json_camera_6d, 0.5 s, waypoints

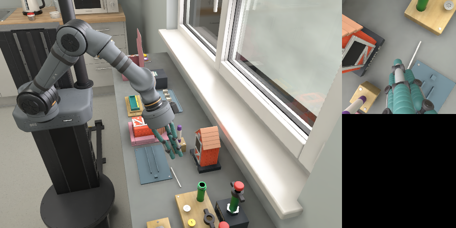R 19 144 912, 37 85 37, -6 42 -90, 20. Camera 1557, 1 -81 -58
{"arm": {"position": [0.019, 0.144, 0.912], "rotation": [0.926, -0.315, -0.209, -0.059, 0.424, -0.904], "gripper": 0.020}}

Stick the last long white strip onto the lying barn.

{"arm": {"position": [0.031, 0.196, 0.905], "rotation": [0.901, -0.198, -0.385, -0.125, 0.731, -0.670], "gripper": 0.020}}
